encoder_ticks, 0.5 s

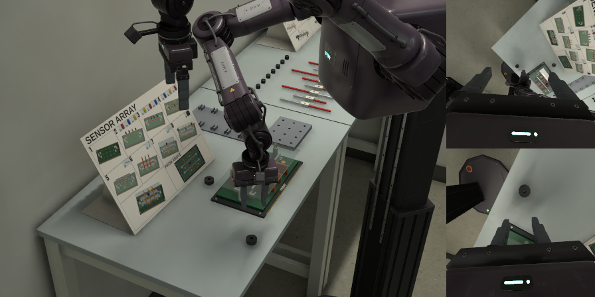R joints 68 21 -107 106 -71 -27 -89, 311 -44 954, -1 0 -100, 99 -14 -1, 42. L joints 131 0 -117 74 -78 46 159, 513 -11 1336, 0 0 -100, 0 -100 0, 110. Torso joints 936. Base. Camera 764 1111 1967, -25 -79 -56, -95 30 0
2817,2292,831,3254,1236,1743,1037,42,3537,2054,721,2895,1162,2570,3858,110,936,0,0,2048

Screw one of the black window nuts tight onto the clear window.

2784,2168,778,3062,1328,1771,656,42,3538,2054,722,2896,1162,2570,3858,110,936,0,0,2048
